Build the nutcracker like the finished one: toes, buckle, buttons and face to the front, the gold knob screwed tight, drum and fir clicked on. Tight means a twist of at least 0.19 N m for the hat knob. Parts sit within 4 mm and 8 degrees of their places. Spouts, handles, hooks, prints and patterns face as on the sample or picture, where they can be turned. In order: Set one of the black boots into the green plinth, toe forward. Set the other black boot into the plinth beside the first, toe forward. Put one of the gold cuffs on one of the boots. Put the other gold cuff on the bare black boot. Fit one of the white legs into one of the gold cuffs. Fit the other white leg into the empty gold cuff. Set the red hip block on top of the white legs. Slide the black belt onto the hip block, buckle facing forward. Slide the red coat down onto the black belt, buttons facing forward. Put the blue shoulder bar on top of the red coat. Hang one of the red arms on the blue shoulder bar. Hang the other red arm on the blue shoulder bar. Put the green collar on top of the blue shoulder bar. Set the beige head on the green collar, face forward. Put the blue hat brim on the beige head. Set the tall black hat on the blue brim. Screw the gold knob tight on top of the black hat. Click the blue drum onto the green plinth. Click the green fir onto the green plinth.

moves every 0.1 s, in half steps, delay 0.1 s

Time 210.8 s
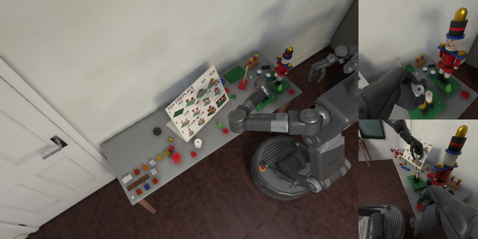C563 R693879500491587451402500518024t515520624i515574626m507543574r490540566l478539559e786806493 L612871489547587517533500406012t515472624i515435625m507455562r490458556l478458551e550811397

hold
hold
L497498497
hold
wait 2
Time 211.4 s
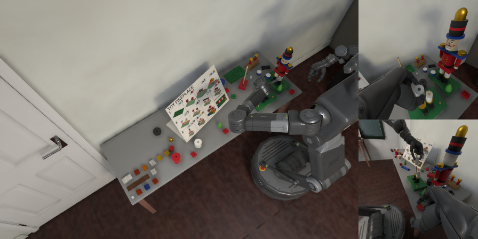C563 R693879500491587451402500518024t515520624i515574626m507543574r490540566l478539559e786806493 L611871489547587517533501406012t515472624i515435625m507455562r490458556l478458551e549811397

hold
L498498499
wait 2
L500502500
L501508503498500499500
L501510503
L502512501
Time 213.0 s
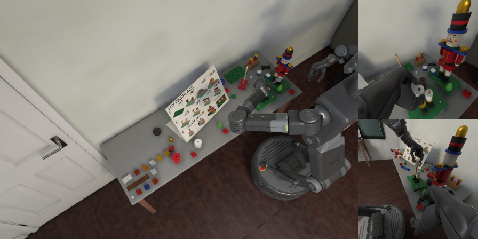C563 R693879500491587451402500518024t515520624i515574626m507543574r490540566l478539559e786806493 L612875490547587516533500406012t515472624i515435625m507455562r490458556l478458551e550814398

L499560497
L499582497
L498574499e516542503
L501554498e511528504
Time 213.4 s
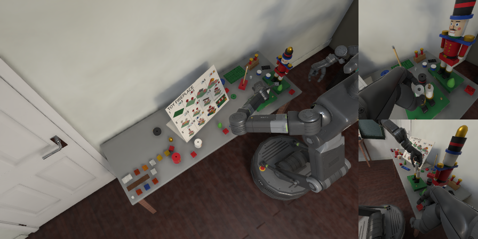C563 R693879500491587451402500518024t515520624i515574626m507543574r490540566l478539559e786806493 L612887489547587516533499406012t515472624i515435625m507455562r490458556l478458551e552819398

L499528497t501490498i501510498r500499500
Lt500497499i500503499
L498500499t500501500i500499500r500501500
Lt500501500i500499500r500501500
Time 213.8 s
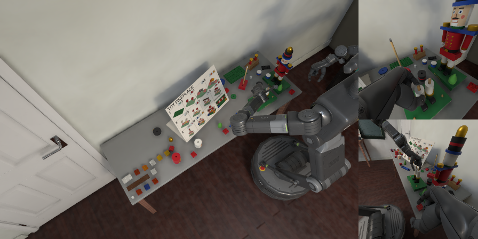C563 R693879500491587451402500518024t515520624i515574626m507543574r490540566l478539559e786806493 L612892489547587516533500406013t515472624i515434625m507455562r490457556l478458551e554823398

Lt500502500i500498500
Lt500502500i500498500
Lt500506500i500494500m500500502r500500501l500501501
Lt500506500i500494500m500501506r500502503
Lm500501508r500501506l501502505
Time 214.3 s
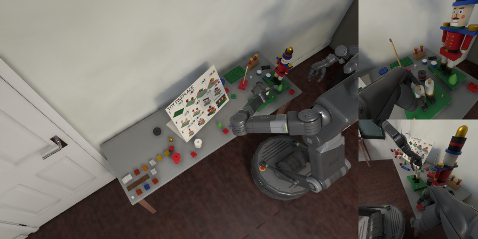C563 R693879500491587451402500518024t515520624i515574626m507543574r490540566l478539559e786806493 L612892489547587516533500406018t515476624i515431625m507455563r490458556l478458551e554823398

Lm500501508r500501504l501501504
Lm500500506r500500503l501501506
Lr500500502
Lr500500502l500501504
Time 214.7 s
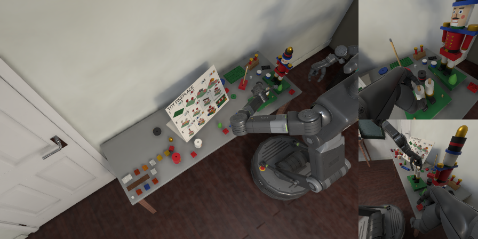C563 R693879500491587451402500518024t515520624i515574626m507543574r490540566l478539559e786806493 L612892489547587516533500406024t515480624i515426625m507457572r490460561l478460556e554823398

Lr500500502l500500502
Lm499500501r500500502
Lr500500502
L489488496500496500500r500500502
L469472492501490498500
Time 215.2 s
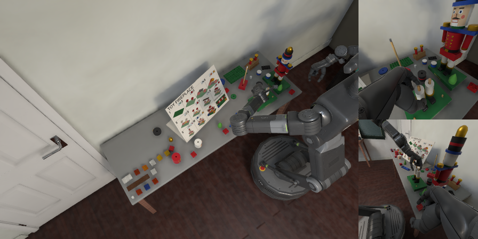C563 R693879500491587451402500518024t515520624i515574626m507543574r490540566l478539559e786806493 L612892489547587516533500406024t515480624i515426625m506456574r490460565l478461559e554823398

L452464492504480495500t500506500i500494500
L442474498504470493500t500512500i500488500
L438492509504464493500t500512500i500488500
L437504525504462493500
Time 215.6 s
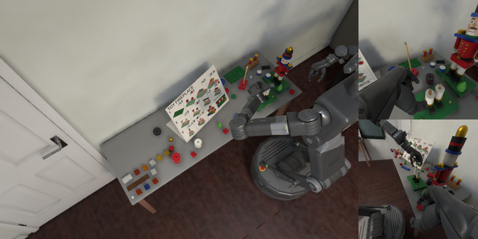C563 R693879500491587451402500518024t515520624i515574626m507543574r490540566l478539559e786806493 L603887489547585525547500412035t515488624i515418625m506456574r490460566l478461559e552822392

L441514539504462493500
L448524550504462493500e518536521
L454536556506460494500e526546530
L459544560506462494500
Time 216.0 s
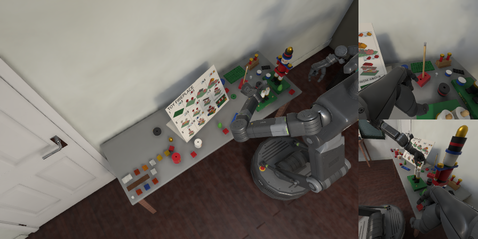C563 R693879500491587451402500518024t515520624i515574626m507543574r490540566l478539559e786806493 L591890498542582539568500427043t515493624i515413625m506456574r490460566l478461559e554827391

L464552558506462496500
L467552556508462496500
L472550552508464496500
L476542547507468498500
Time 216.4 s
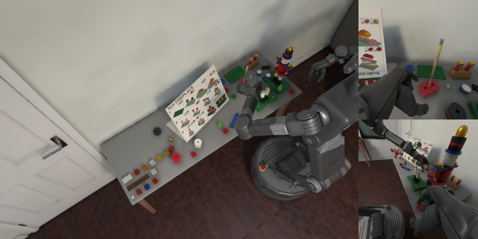C563 R693879500491587451402500518024t515520624i515574626m507543574r490540566l478539559e786806493 L584900510534578552584500446044t515493624i515413625m506456574r490460566l478461559e562838399

L483528532504476499500e534528532
hold
hold
hold
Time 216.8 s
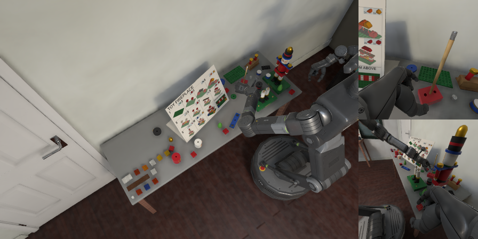C563 R693879501491587451402500518024t515520624i515574626m507543574r490540566l478539559e786806493 L581905516527577558591500458044t515493624i515413625m506456574r490460566l478461559e569845405

hold
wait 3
L508526520
L518552540
L523560544
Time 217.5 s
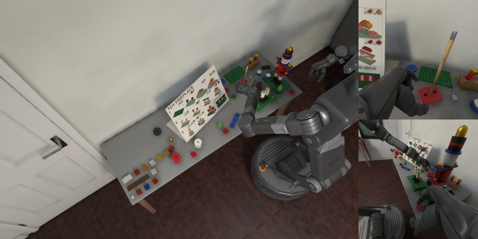C563 R693879500491587451402500518024t515520624i515574626m507543574r490540566l478539559e786806493 L581906516527577558591500458044t515493624i515413625m506456574r490460566l478461559e570845406

L516544533t500496500i500503500
L508528520t500494500i500505500
L506516513t500494500i500505500
L503508505t500495500i500505500
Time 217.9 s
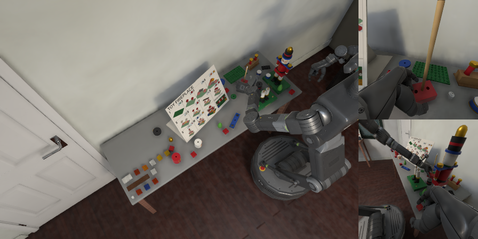C563 R693879501491587451402500518024t515520624i515574626m507543574r490540566l478539559e786806493 L585916524527577558591500458040t515491624i515416625m506456574r490460566l478461559e579850414

L501504503t500496500i500505500
Lt500497500i500505500
Lt500497500i500505500
Lt500496500i500505500
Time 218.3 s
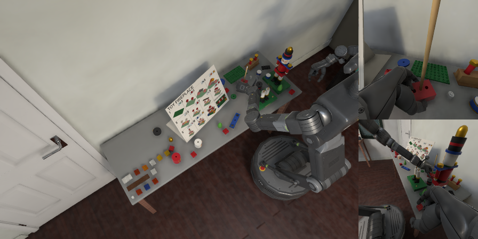C563 R693879500491587451402500518024t515520624i515574626m507543574r490540566l478539559e786806493 L585917525527577558591500458031t515485624i515422625m506456574r490460566l478461559e580851415

Lt500498500i500503500
Lt501489499i501511498m501500498r500500498l501500498
Lt502480497i502520496m501500497r500500497
Lt502477496i502522495l501500497
L501486498t502476495i503523495m500500497r500500497
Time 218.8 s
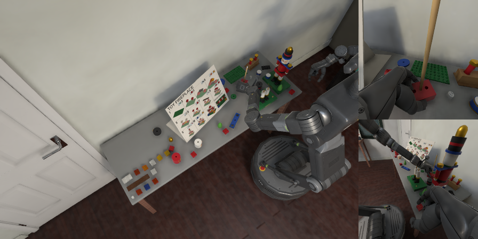C563 R693879500491587451402500518024t515520624i515574626m507543574r490540566l478539559e786806493 L585917525527577558591500458028t515484624i515425625m506456572r490460564l479461558e580851415

L504464495501502498500t502475495m500500497r500500497l501500498e477482494
L511438487501508498500m500500497l500500498
L521418473500518500500m500500497r500500497l500500498
L536408461500526500500
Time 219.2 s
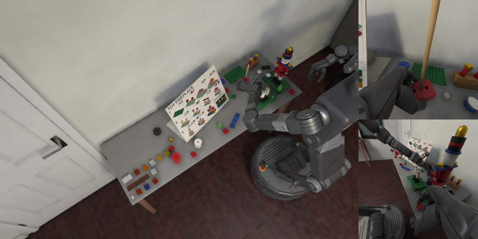C563 R693879501491587451402500518024t515520624i515574626m507543574r490540566l478539559e786806493 L587910524529577557589500455028t515483624i516425625m507456569r490460561l479460555e576848414

L545406452500532500500m500500497r500499497l500499498e437450460
L549408447500534500500e441444463
L550410445500532500500m500500497r500499498l500499498e446442467
L551410443500530500500
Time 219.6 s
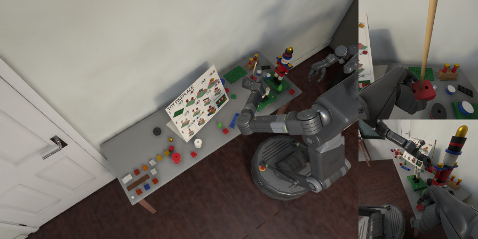C563 R693879500491587451402500518024t515520624i515574626m507543574r490540566l478539559e786806493 L596892514539577550579500438028t515483624i516425625m507456566r490459558l478459553e565839406

L552414439499530502500
L556428434499530502500m500499498r500499499l500499499
L559448429500530500500
L554472432499528497500e480474466
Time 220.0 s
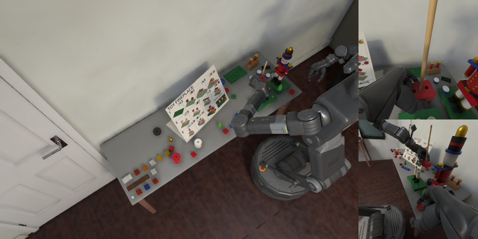C563 R693879500491587451402500518024t515520624i515574626m507543574r490540566l478539559e786806493 L607877502547578541565501424028t515483624i516425625m507456563r490459557l478459552e557830399

L542492442501524496500r499499499e487484470
L528502459501516496500
L513504479
hold
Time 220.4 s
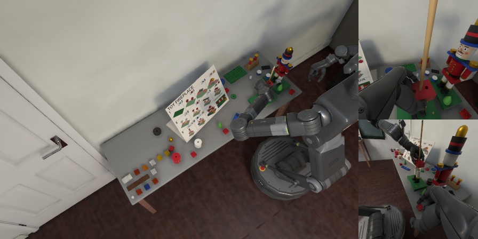C563 R693879500491587451402500518024t515520624i515574626m507543574r490540566l478539559e786806493 L615876492554577535554500416028t515483624i516425625m507455563r490458556l478458551e554827393

hold
hold
hold
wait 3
L499500497497502501500
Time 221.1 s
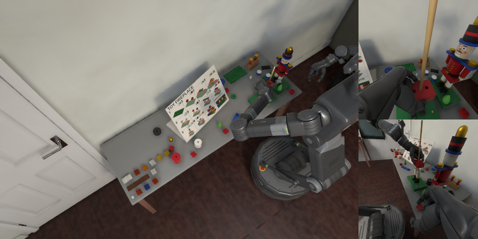C563 R693879500491587451402500518024t515520624i515574626m507543574r490540566l478539559e786806493 L615876492554577535554500416028t515483624i516425625m507455563r490458556l478458551e554827393

L499504497497502503500
L499508497497500503500
L498510499
L498510499
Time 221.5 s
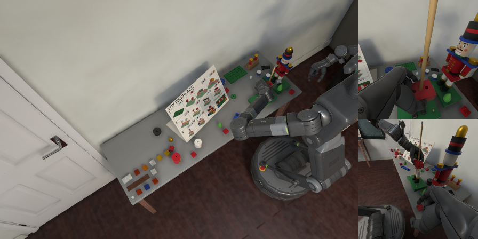C563 R693879500491587451402500518024t515520624i515574626m507543574r490540566l478539559e786806493 L615877491553578533554499416028t515483624i516425625m507455563r490458556l478458551e554827393

L498510499
L499510497
L499508497
hold
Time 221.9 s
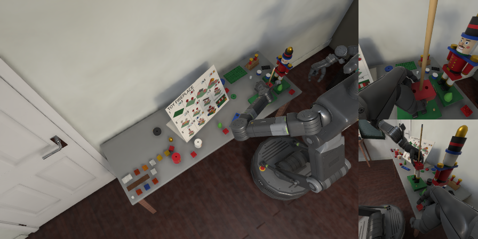C563 R693879500491587451402500518024t515520624i515574626m507543574r490540566l478539559e786806493 L615880491553578533554499416028t515483624i516425625m507455563r490458556l478458551e555828393

L500500500
Lt504476494r500499500
hold
hold
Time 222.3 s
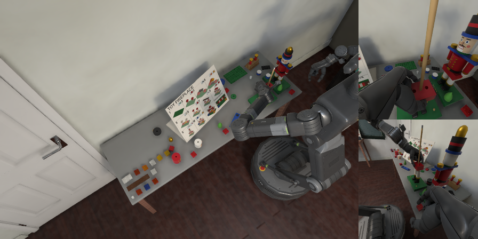C563 R693879500491587451402500518024t515520624i515574626m507543574r490540566l478539559e786806493 L615880492553578533554499416028t515483624i516425625m507455563r490457556l478458551e555829393

L499508497500504500500
L499518497500506500500
L498522499
L498516499t501483497i501518496
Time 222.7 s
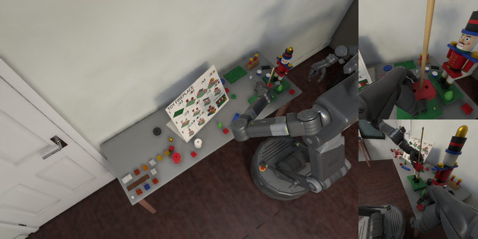C563 R693879500491587451402500518024t515520624i515574626m507543574r490540566l478539559e786806493 L615883491554578531552499414028t516483624i516424625m507455563r490457556l478458551e555829393

Lt500494499i500506499
Lt500501500i500499500
Lt500501500i501499500
Lt500502500i501498500
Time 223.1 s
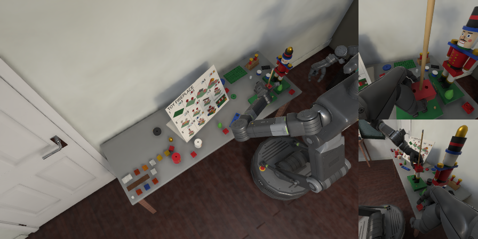C563 R693879500491587451402500518024t515520624i515574626m507543574r490540566l478539559e786806493 L615884492554578531551499414030t516484624i515423625m507455563r490457556l478458551e556830393

Lt500502500i500498500
Lt500505500i500495500m500500502r500501501l500501501
Lt500507500i500494500m500501506r500500503l500500503
Lt500505500m500502507r500501504l501502505
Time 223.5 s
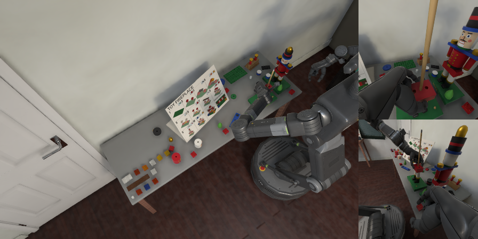C563 R693879500491587451402500518024t515520624i515574626m507543574r490540566l478539559e786806493 L615884492554578531551499414036t516488624i515419625m507455563r490458557l478459552e556830393

Li500497500m500501508r500502507l501501503
Lt499501500m500500506l501502505
Lt499500500r500501504
Lm500500502r500500502
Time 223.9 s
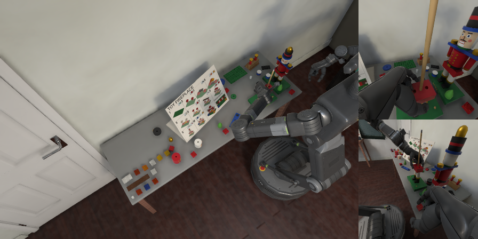C563 R693879500491587451402500518024t515520624i515574626m507543574r490540566l478539559e786806493 L615884492554578531552499414041t515492624i515415625m507457573r490460563l479461557e556830393

Lr500500502l500500502
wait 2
L481476487499504504500
L465452473497510508500t500503500i499497500e469438479
L454444453496520513500t500507500i499493500e461412466
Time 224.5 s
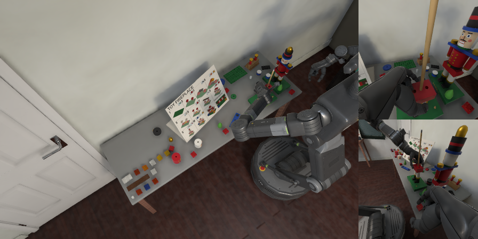C563 R693879500491587451402500518024t515520624i515574626m507543574r490540566l478539559e786806493 L614883491553579531551499414041t515492624i515415625m507457574r490460566l478461560e555829392

L459458434492528518500i500494500
L463488414491532520500
L470512406491532520500
L478532413494528517500
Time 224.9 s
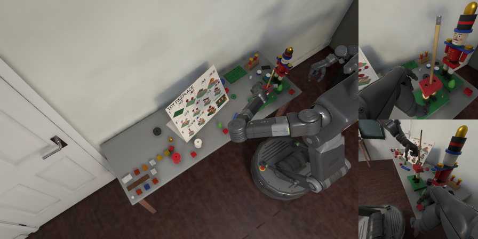C563 R693879500491587451402500518024t515520624i515574626m507543574r490540566l478539559e786806493 L606876479548586519536500407050t515498624i515409626m507457574r490460566l478461560e549813384

L485534432495522515500
L492524460497514508500
hold
hold
